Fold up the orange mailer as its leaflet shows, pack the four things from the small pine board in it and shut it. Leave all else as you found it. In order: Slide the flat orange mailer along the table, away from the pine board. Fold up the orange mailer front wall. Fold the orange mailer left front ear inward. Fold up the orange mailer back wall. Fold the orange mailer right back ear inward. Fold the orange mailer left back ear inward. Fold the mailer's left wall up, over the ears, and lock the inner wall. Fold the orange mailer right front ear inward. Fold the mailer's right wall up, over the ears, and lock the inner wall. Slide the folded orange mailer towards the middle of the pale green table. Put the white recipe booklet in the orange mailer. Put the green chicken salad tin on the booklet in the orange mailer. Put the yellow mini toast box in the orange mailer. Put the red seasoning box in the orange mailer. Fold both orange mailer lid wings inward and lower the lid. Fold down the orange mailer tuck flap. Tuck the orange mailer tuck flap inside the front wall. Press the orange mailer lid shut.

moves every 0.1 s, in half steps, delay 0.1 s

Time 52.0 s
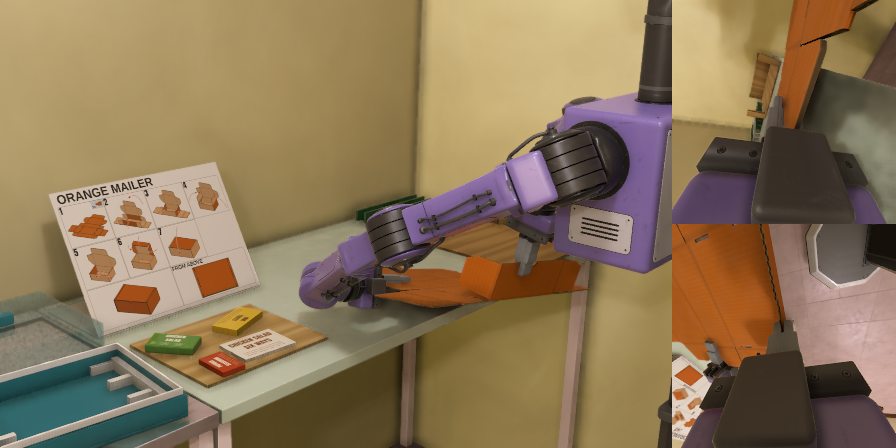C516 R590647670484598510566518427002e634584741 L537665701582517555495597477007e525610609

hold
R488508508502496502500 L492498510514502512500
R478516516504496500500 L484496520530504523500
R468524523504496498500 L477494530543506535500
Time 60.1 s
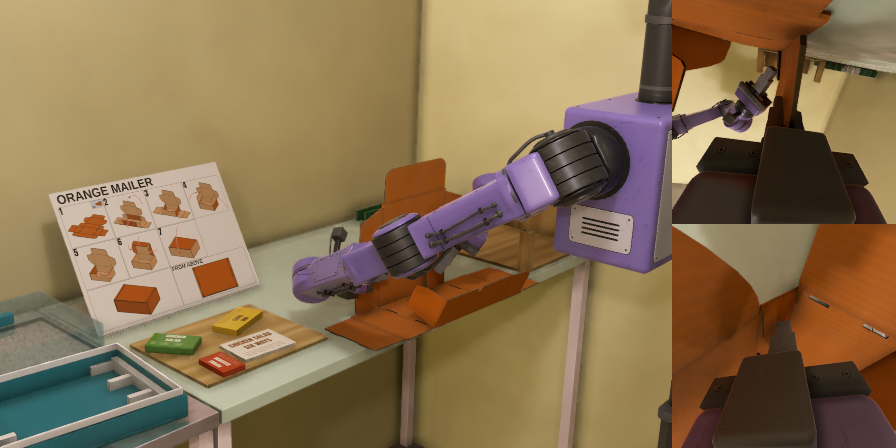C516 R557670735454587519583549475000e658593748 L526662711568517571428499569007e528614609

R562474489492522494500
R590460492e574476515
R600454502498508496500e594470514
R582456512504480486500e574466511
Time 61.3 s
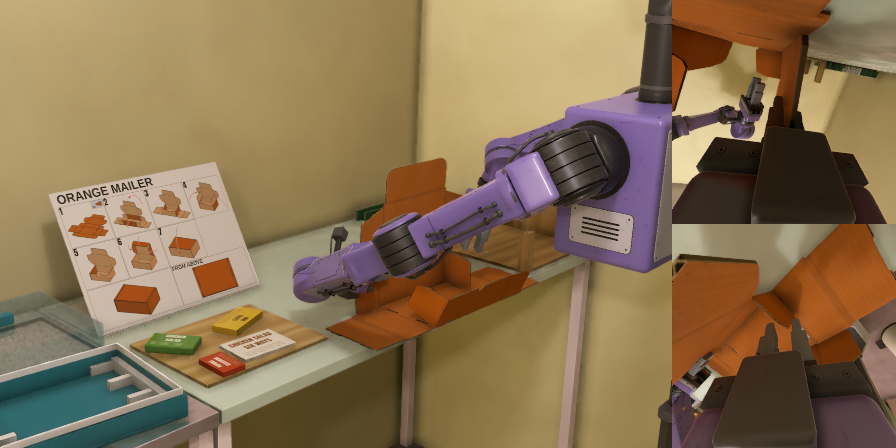C516 R575657738476597509594521527023e666579751 L526662711568517571428499569006e528614610

R480506492515418470500
R484506494512438478500
hold
hold
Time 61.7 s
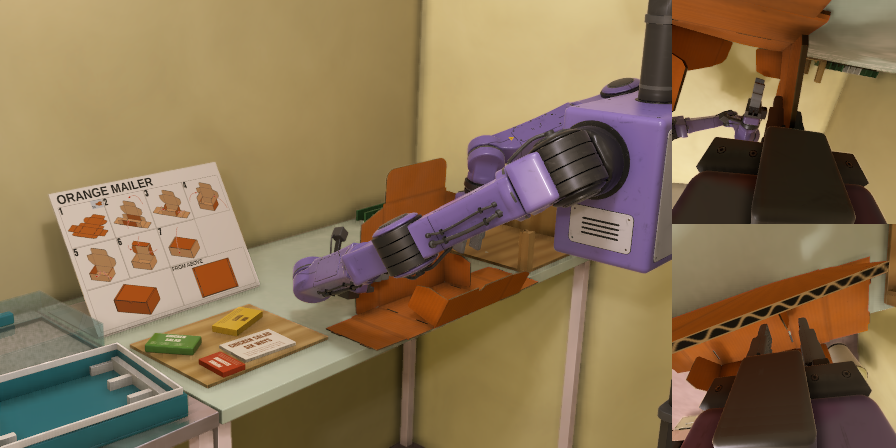C516 R572658737488599509577503564040e656575749 L526662711568517571428499569006e528614610

hold
hold
hold
R498524500500498500500
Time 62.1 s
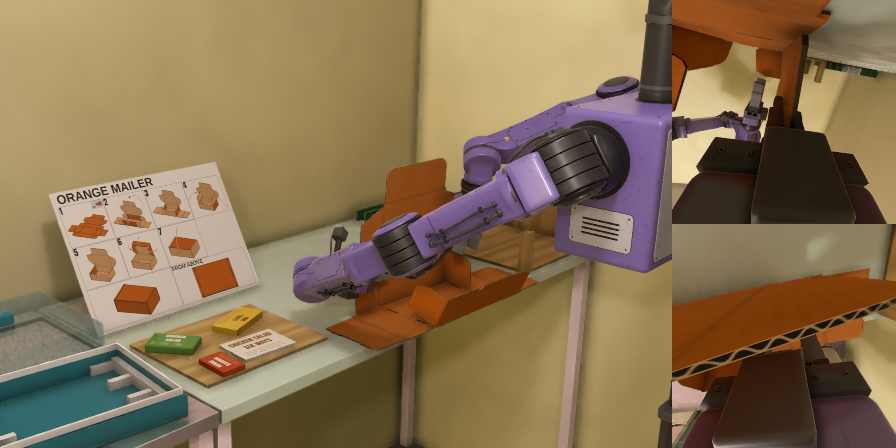C516 R572658737490599510572500570040e654575749 L526662711568517571428499569006e528614610

R496550500500498500496
R496572502
R496580502500498500497
R498584502
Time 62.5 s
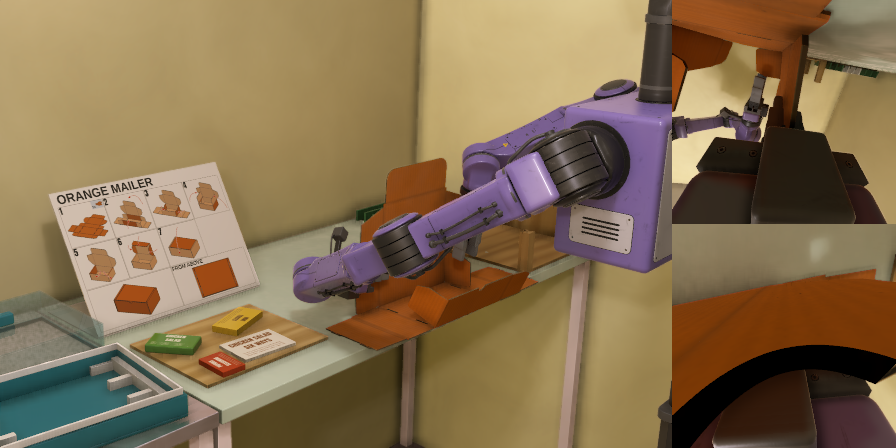C516 R572663737490599510571500570036e653577749 L526662711568517571428499569006e528614610

R500582500
R500568500
R498550498
R498530498
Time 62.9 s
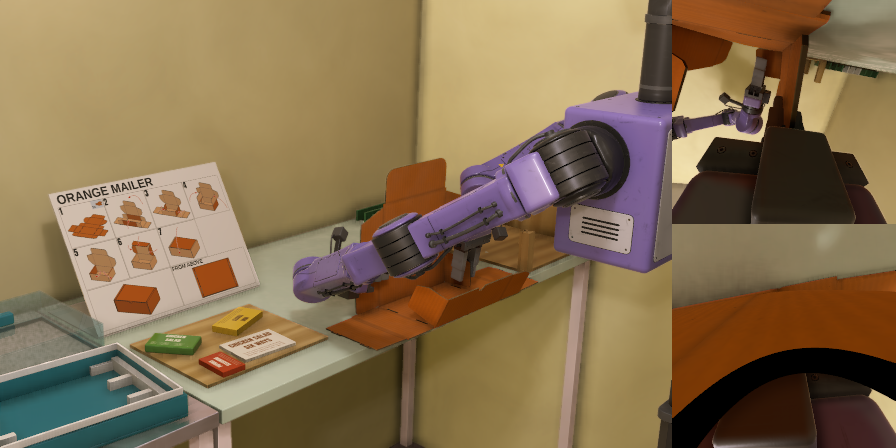C516 R571675737490599510571500571034e650583747 L526662711568517571428499569006e528614610

hold
hold
R500502500500500500466
hold
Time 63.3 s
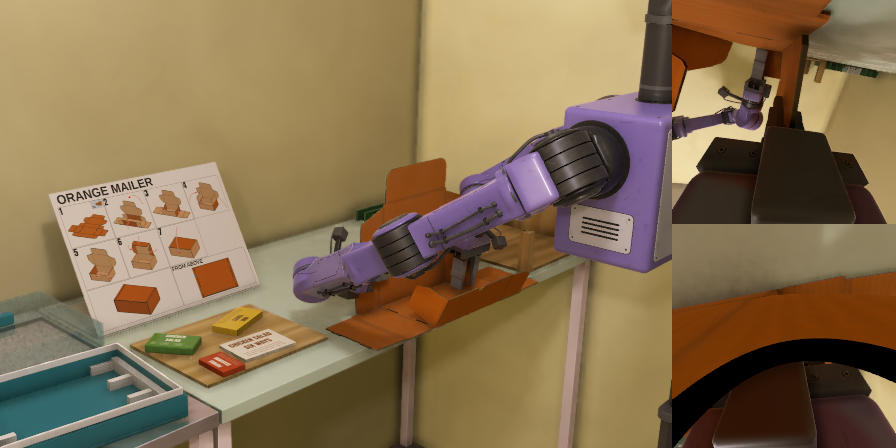C516 R571679737490599510571500571034e649585747 L526662711568517571428499569006e528614610

hold
hold
R500500502
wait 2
R500504502
R500508502
R500512502
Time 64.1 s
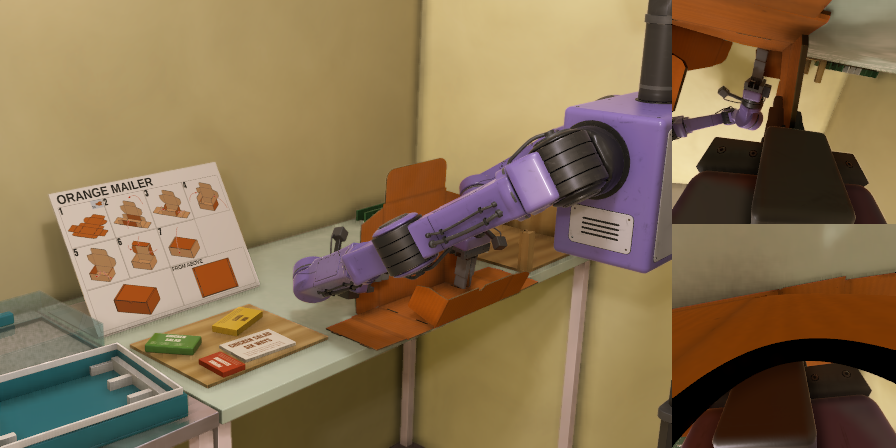C516 R571679737490599510570500571006e649585747 L526662711568517571428499569006e528614610

R500516502500502500500
R500520502
R500524502
hold
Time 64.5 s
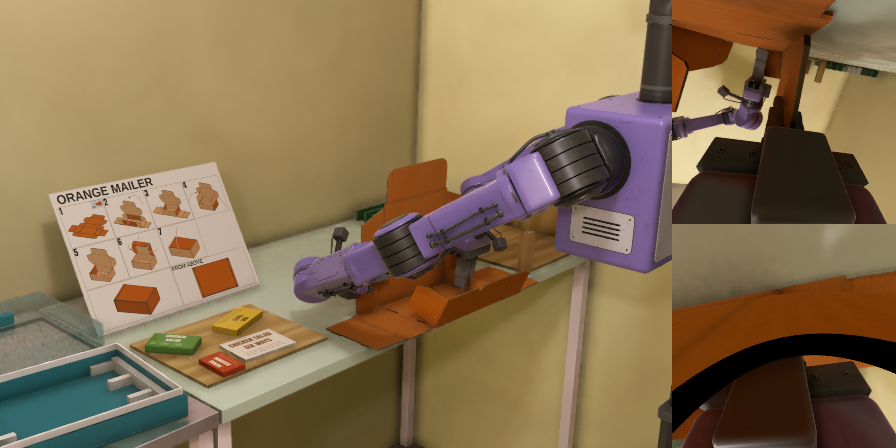C516 R571679736489599511571500571006e649585747 L526662711568517571428498569006e528614610

hold
hold
L496502504498500500524
hold
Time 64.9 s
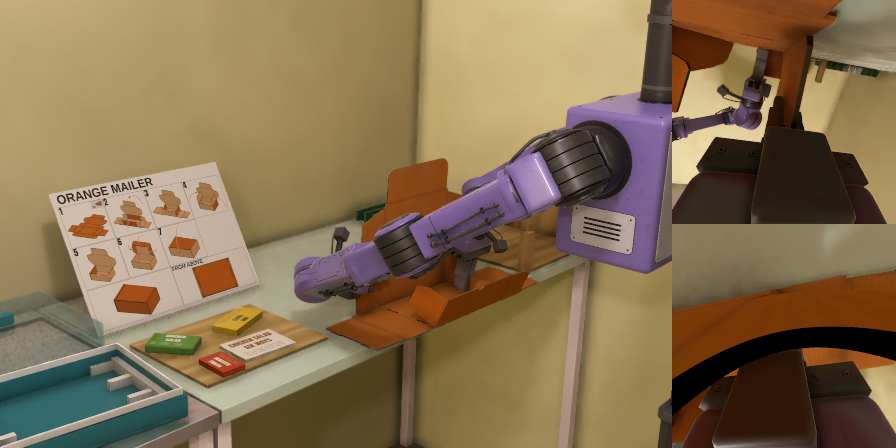C516 R571680736488598512571500570006e649585747 L526662711568517571428498569006e528614610

hold
hold
L492504502
L472502481498498504500
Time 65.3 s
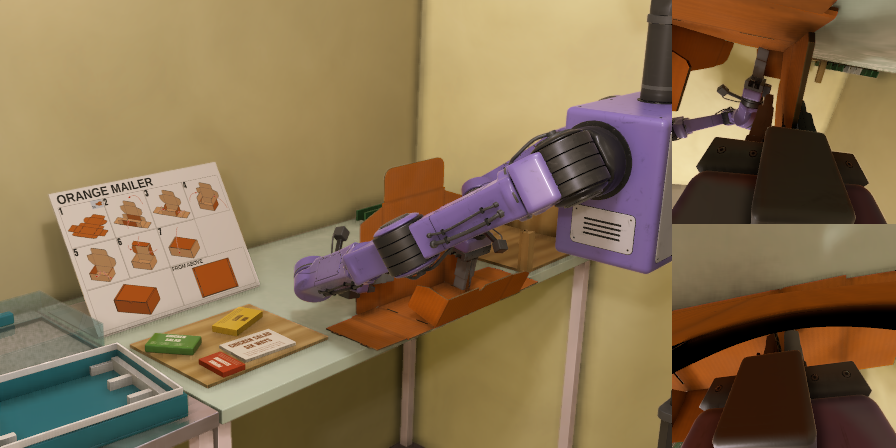C516 R571680736488598512571500570006e649585747 L526662711568518571428498569030e528614609

L447500457494498508500
L427498435492496514500
L416498426490496516500
L414498422490496516500
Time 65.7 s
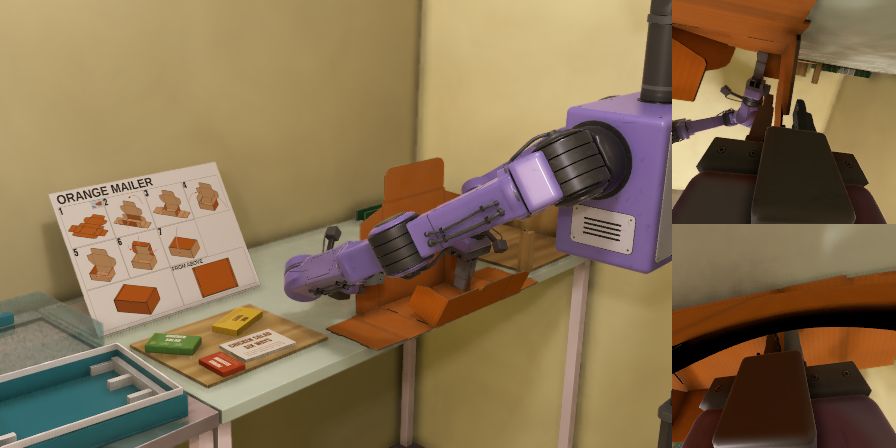C516 R571680736488598512571500570006e649585747 L520662704566522572427496568030e525612605

L417500428490498518488
L425506451493504528500
L436514483495514540484
L446522509497520548500
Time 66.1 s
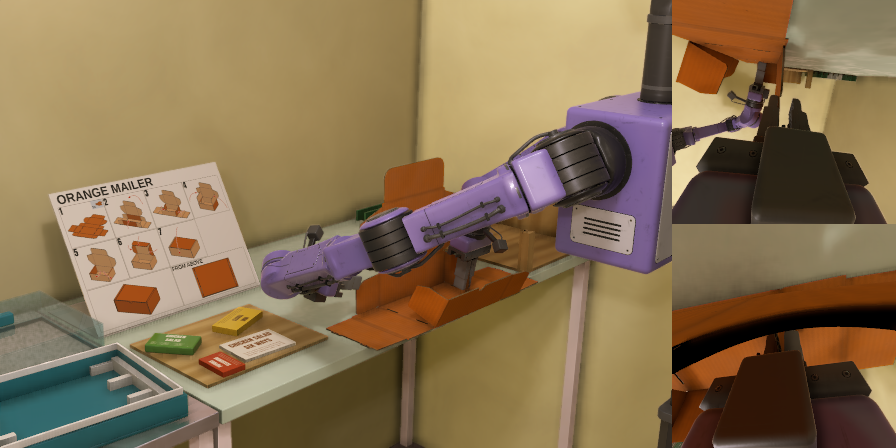C516 R571680736488599512571500570006e649586747 L508661694562533571427491568008e521608597

L456528525497524552492
L473538537495522550500
L489546544497518544500
L511554550497512532500
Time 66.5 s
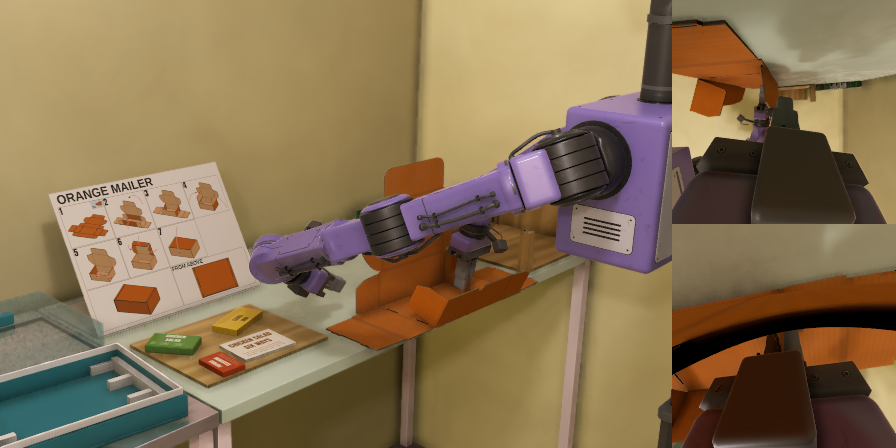C516 R571680736488599512571500570006e649585747 L502665697560549563440474576000e522605606

L529556547
L537544525500498514500
L536526499502490516500
L532510475502482520500
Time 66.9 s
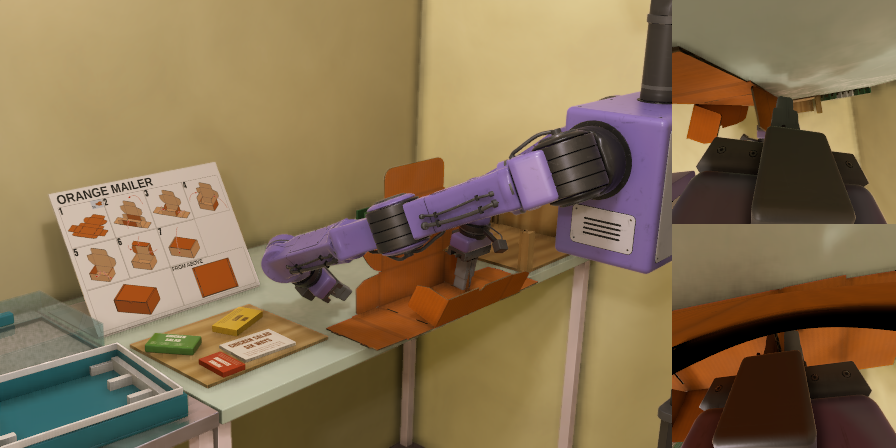C516 R571680736488599512571500570006e649585747 L506672702555557561446468578000e524606612

R502522502 L529500465503474530500
L531496467503466538500
L534494475499464544500
L538492483497464544500e475426426
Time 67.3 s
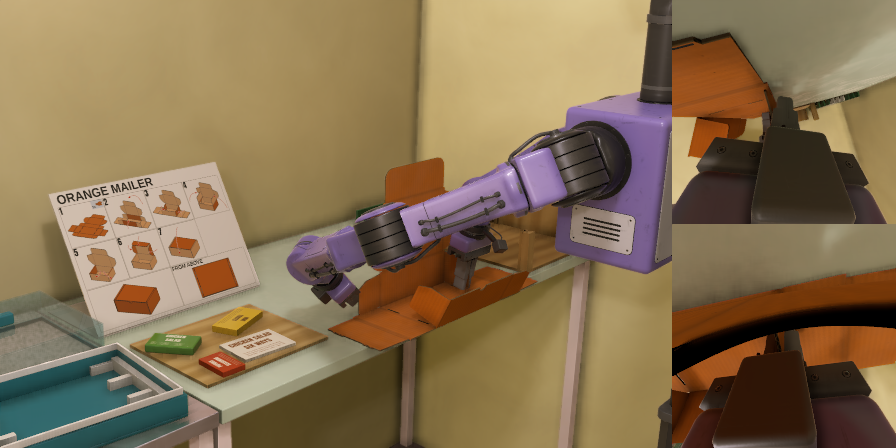C516 R571680736488598512571500570006e649586747 L510673697537564568443459571000e519604592

L540490493493468540500e473410471
L540490497491474532500e474406507
L542492503489478526500e482428522
L540492507484480524500e490456524
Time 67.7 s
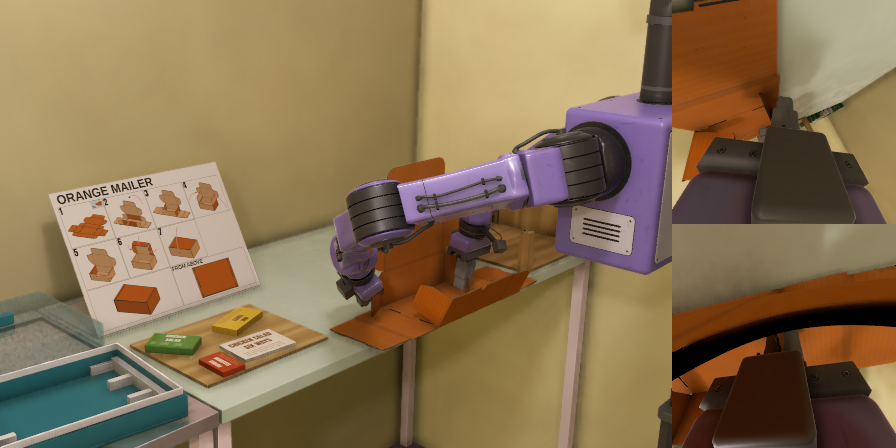C516 R571680736487598512571501570006e649586747 L516672694511572569442449563000e515593584

L540490511475478529500e495476536
L540488517467476531500
L543486525457478535500
L547484531453486535500
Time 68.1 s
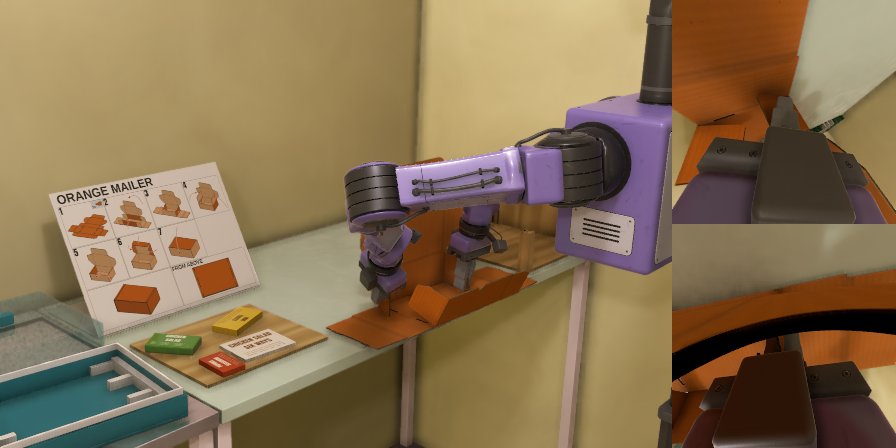C516 R571680737487598512571501570006e649586747 L522671694497579561442449563000e514587588

L553486537457504533500
L557490543463524531500
L553498557477538526500
L545504569490544522500
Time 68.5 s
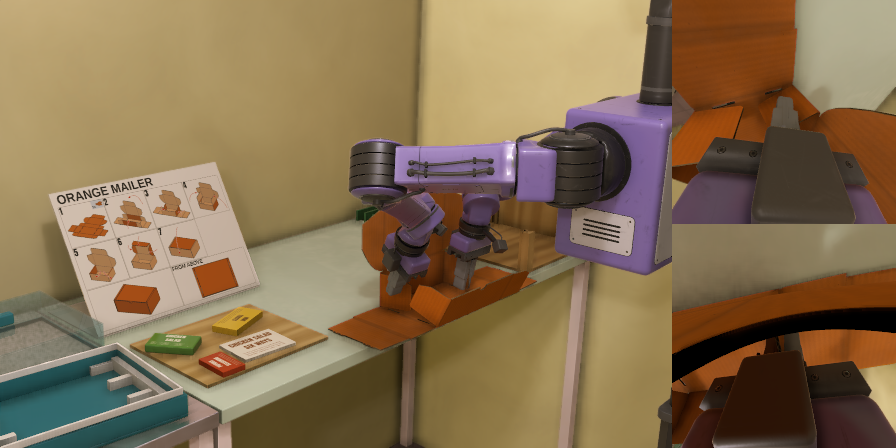C516 R571680737487598512571501570006e649586747 L531669699481589542452454575000e515582605

L529508567500538516500e519506554
L515508558504530510500e515516536
L505508546504524506500
L501508536504520504500
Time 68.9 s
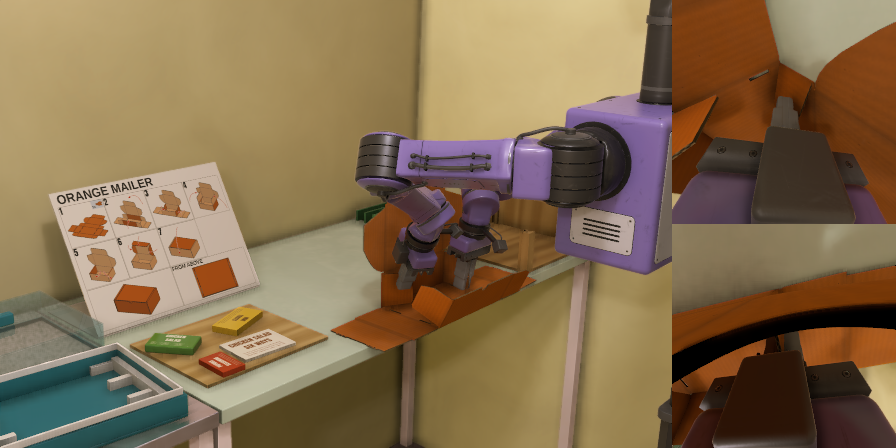C516 R571680737488598512571500570006e649586747 L536669708481588544472452583000e519581615

L499506526
L498502510502504502500
L496488476498488496500
L491472442494476492500
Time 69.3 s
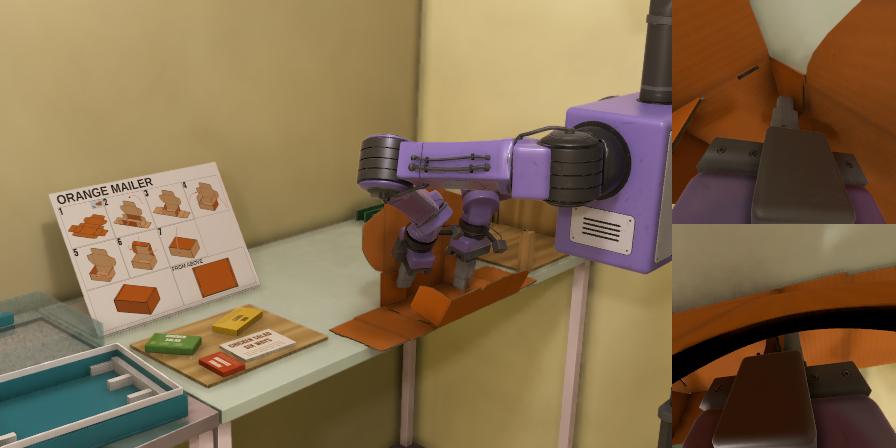C516 R571680737488598512571500570006e649586747 L536670711483587547478450584000e520582617

L484460416494480494500
L478454404498488496500
L474452393504488494500
L472454385510484490500
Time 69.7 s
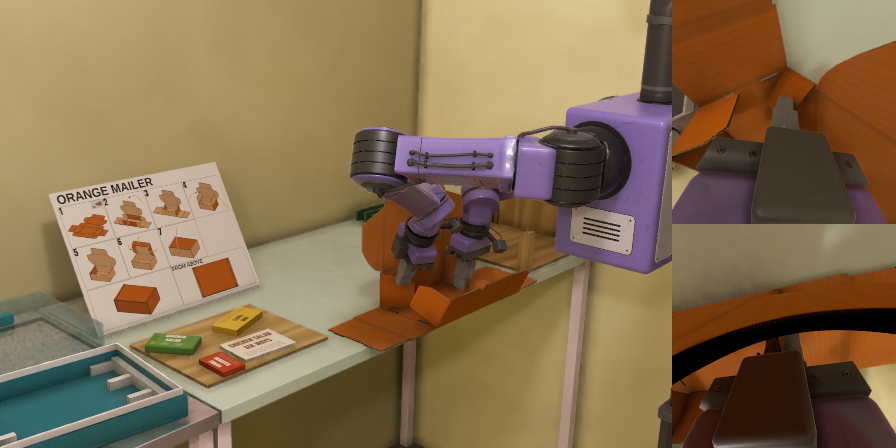C516 R571680737488599512571500570006e649586747 L534664700481588544469452582000e516578609

L473464375514476490500
L477480372520470494500e497510340
Re498512498 L485510374524468508500e509534354
L494538378528466519500
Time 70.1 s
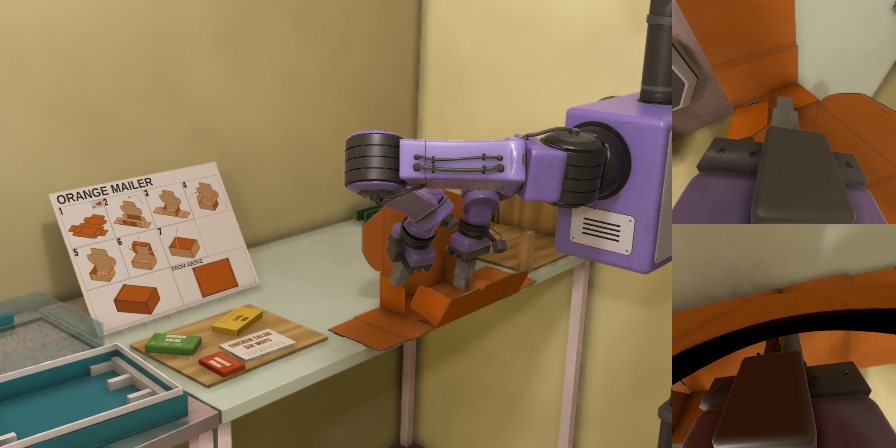C516 R571680737488599512571500570006e649586747 L530658681479585548458448574000e513575588

L502558384533464529500
L506568388535464535500
L510572392537464537500
L510568400535468535500
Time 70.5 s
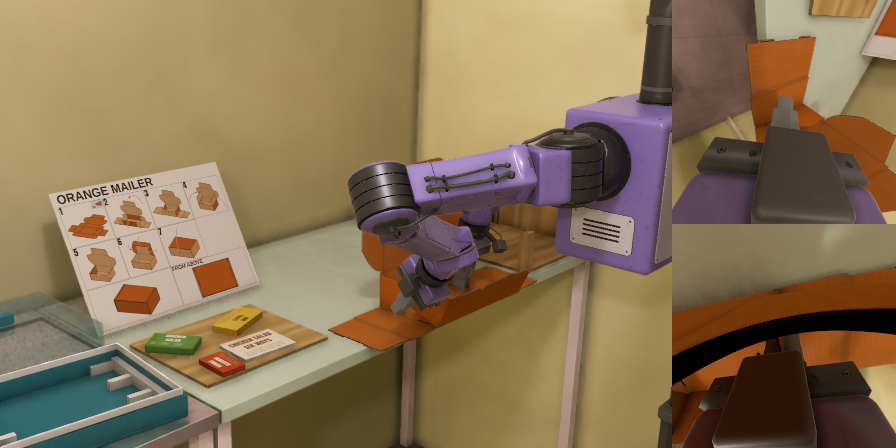C516 R571680737488599512571500570006e649586747 L530666663458573555455431557000e516583571

L509548428527478527500
hold
L502510486508496508500
hold
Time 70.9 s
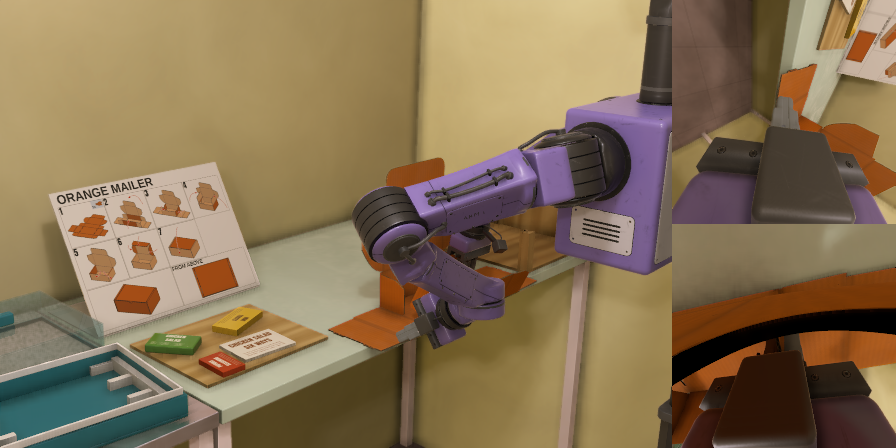C516 R571680737488599512571500570006e649586747 L531673651443558558459419541000e518593568

hold
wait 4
L498502506
hold
hold
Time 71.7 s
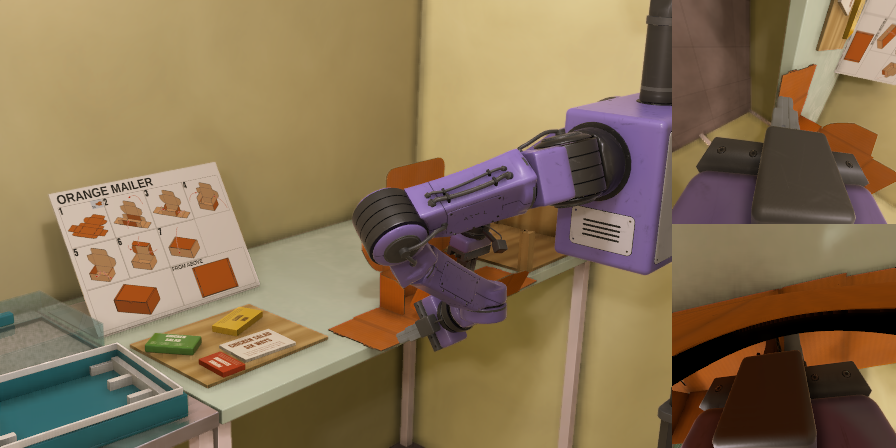C516 R571680737488599512571500570006e649586747 L532674651442557558460418541000e518593568

hold
L498504504
L498524504502498502500
L500546506504496504500e503534526
L500566508506496506500
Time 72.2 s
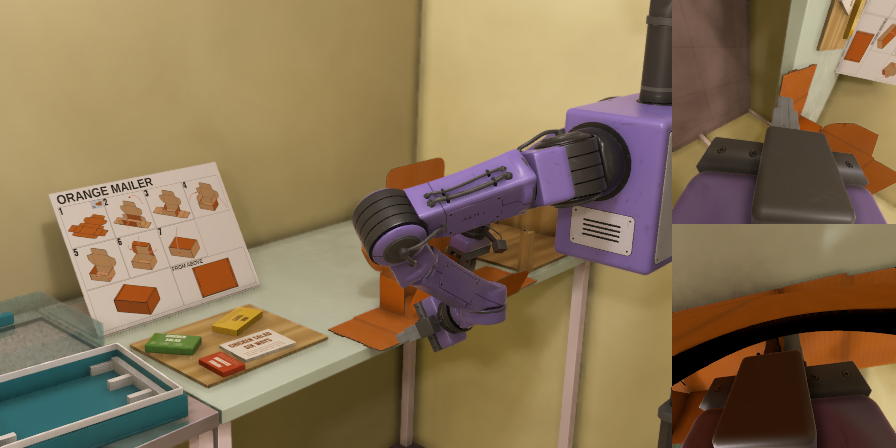C516 R571680737488599512571500570006e649586747 L531675651442557558460418540000e518594569

L496574512506496506500
L482564524508498508500
L467550537508498508500
L453534549508500508500
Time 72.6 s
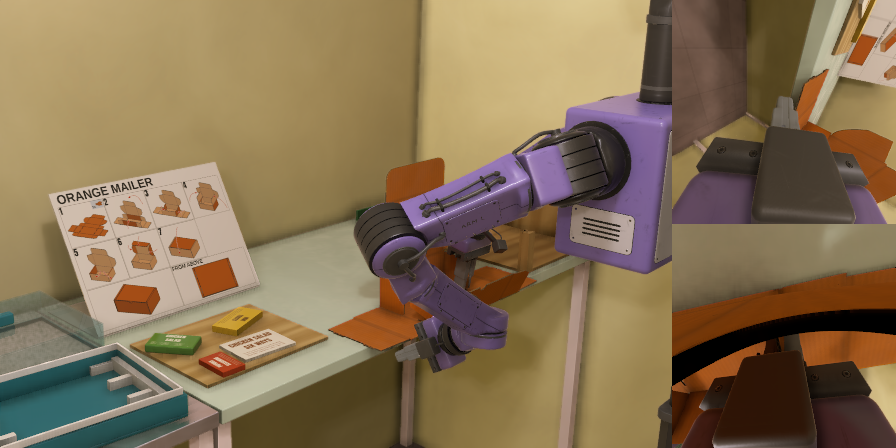C516 R571680737488599512571500570006e649586747 L531685653439552559462415536000e519601575

L447522551508500508500
L451492535506508506500
L460460517502514504510
L476434500498520500500
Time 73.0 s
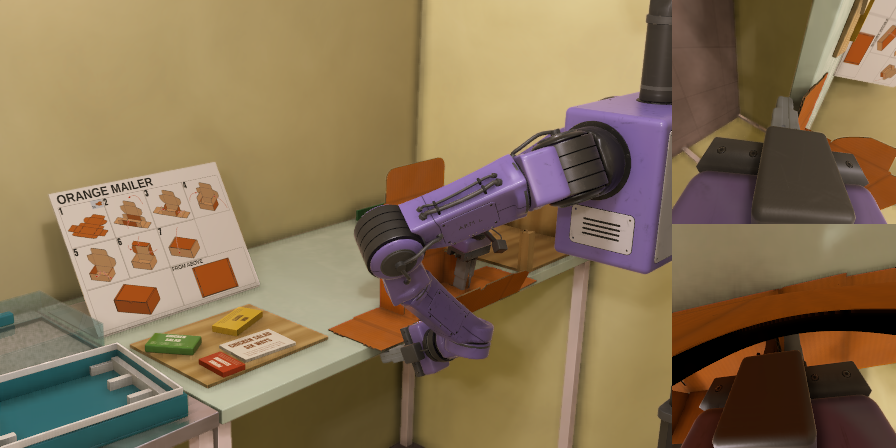C516 R571680737488599512571500570006e649586747 L524687660437547562466412533000e519603581

L492420500496522496520e494434424
L510416504492520492500
L524418512490516490525
L540424519488510484500
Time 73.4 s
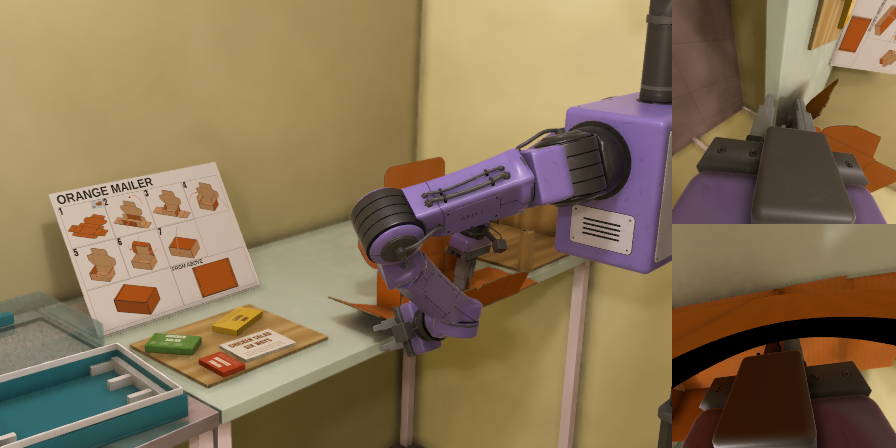C516 R571680737487599511571501570006e649586747 L523676659445550567469413539044e518594571

L553432525488504476522
L563444531491496462500
L571454537495486450516
L575464543499480444500
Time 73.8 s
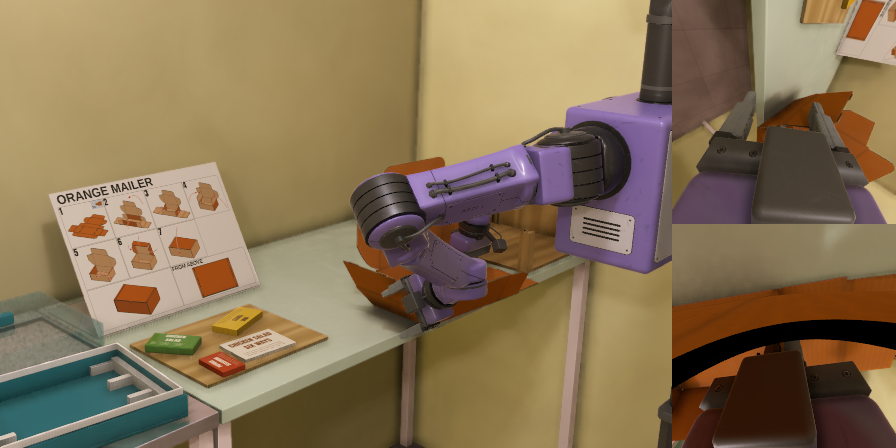C516 R571680737487599511571501570006e649586747 L530665662453560565459420544089e517587568

L575468549505474444500
L571470557513474456500
L565472563519472472500e490526578
L557478571524474494500
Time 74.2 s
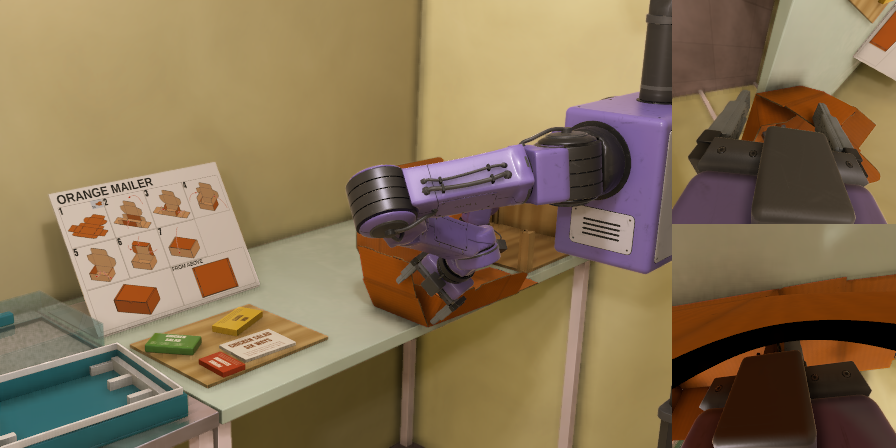C516 R571680737488599512571501570006e649586747 L541660669463569562434434535092e515586574

L551484571524476510500
L537490555518482514500
L523494536512490510500
hold
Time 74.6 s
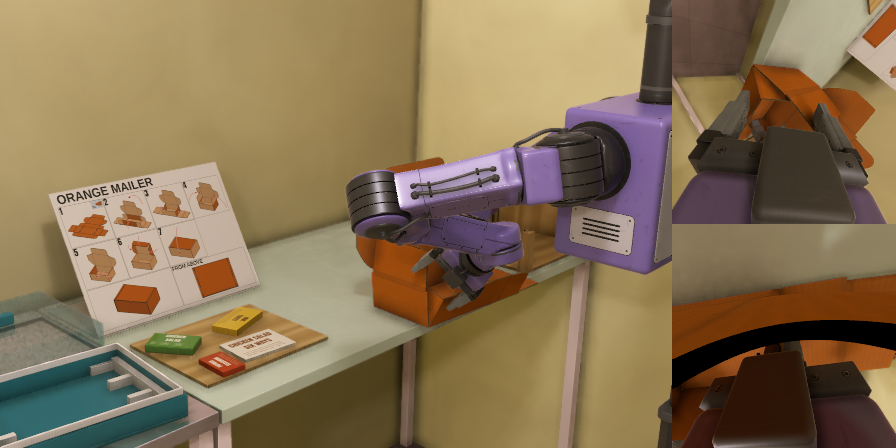C516 R571680737488599512571501570006e649586747 L549658678454562564432429519092e515591591

hold
hold
hold
L494500514494508516492
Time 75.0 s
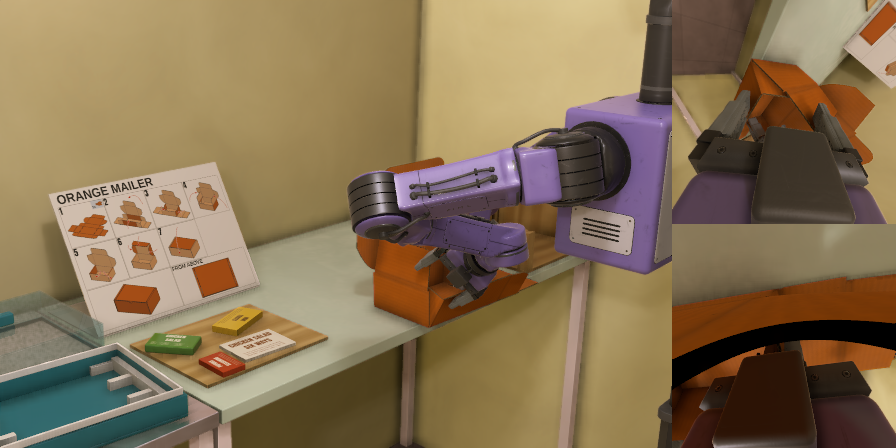C516 R571680737488599512571500570006e649586747 L550657679453560565432428517092e516593595

L490500524489516530483
L487498532483526544500
L487500534477530548496
L491502534471532545500
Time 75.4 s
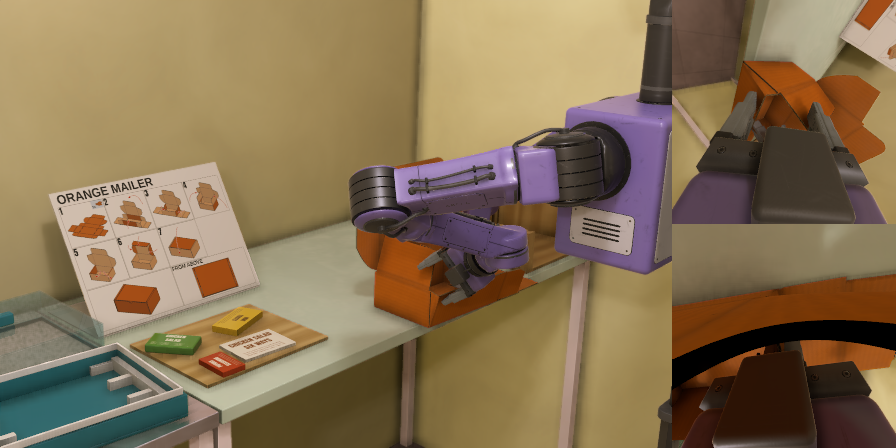C516 R571680737488599512571500570006e649586747 L549657681450557565442422523075e516592599

L495504530465534539500
L501508528459536531500e505470536
L504510524452536525500e505468532
L508514520448534519500
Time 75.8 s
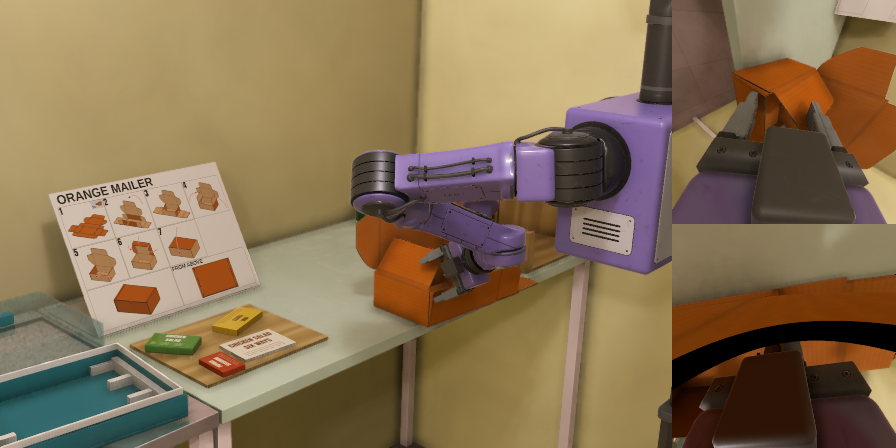C516 R571680737488599512571501570006e649586747 L548657685449557565468418547071e516587606

L508516516444530513496
L508518514442528509500
L508520514440524505500
L506522512438522503500
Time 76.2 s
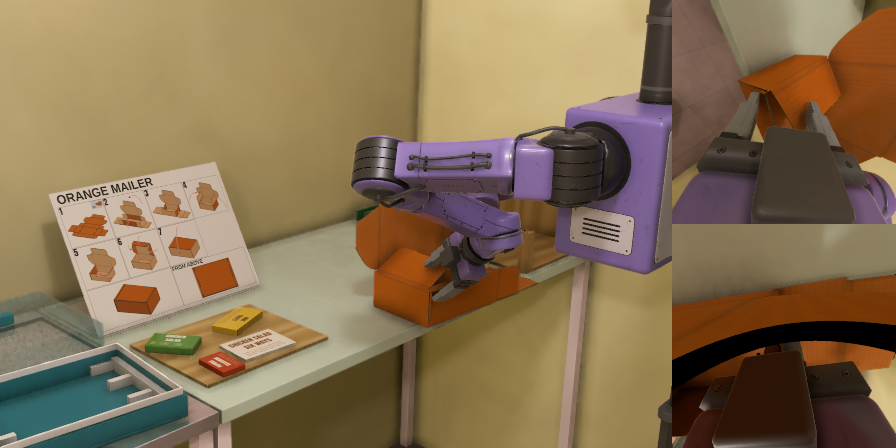C516 R571680737488599512571500570006e649586747 L549659687453570554483433572067e517582611

L506522510440522503511
L498520502450532505500
L488518496462542507507e498482494
L482516492470552507500e487484470
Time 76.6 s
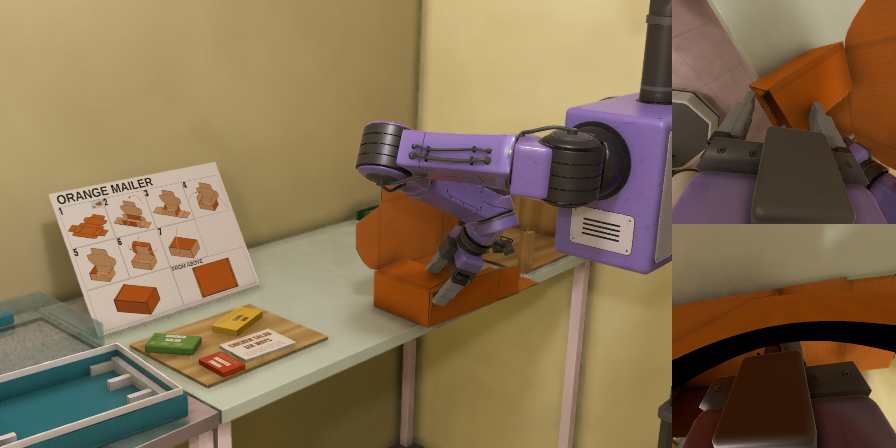C516 R571680737488599512571500570006e649586747 L550662688457582538496456590085e519577618

L478514492474558505495
L476512502476560502500
L476510512476560500492
L474512525474558501500
